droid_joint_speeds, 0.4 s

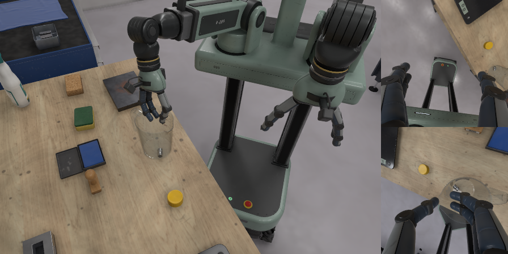R joints 22 103 22 14 -95 93, 503 -287 1090, 22 18 -96, -35 -90 -25, 20, tips 0 -19 145, 12 18 146, -12 18 147. L joints -9 116 145 0 -115 107, 554 85 1224, 0 0 -100, 14 -99 1, 126, tips 0 75 145, 12 -74 147, -12 -74 147. Torso joints 715. Camera 1032 -3 1684, -65 -22 -73, -34 94 1

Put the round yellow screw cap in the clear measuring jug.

[-0.61, -0.19, 0.023, -0.63, 0.73, 0.48, 0.84, 0.000, 0.000, 0.000, 0.000, 0.000, 0.000, 0.000, 0.000, 0.000, 0.00, 0.00, -0.002, 0.00, 0.00, 0.00, 0.00, 0.000, 0.000, 0.000, 0.000, 0.000, 0.000, 0.000, 0.000, 0.000, 0.000]
